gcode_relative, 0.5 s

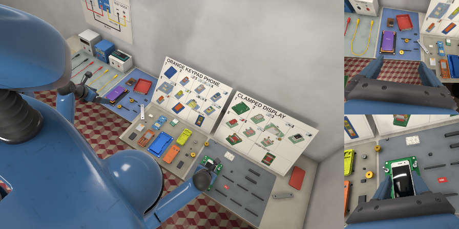R 488 -329 847, 67 0 -74, 0 -100 0, 54. L 452 329 988, 64 -7 -77, -11 -99 0, 94. Base. Camera -23 -342 1879, 54 27 -80, 54 -84 8

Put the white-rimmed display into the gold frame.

T1 G91 G1 X0.4 Y-0.1 Z-6.6 A0.0 B0.0 C0.0 S46.6
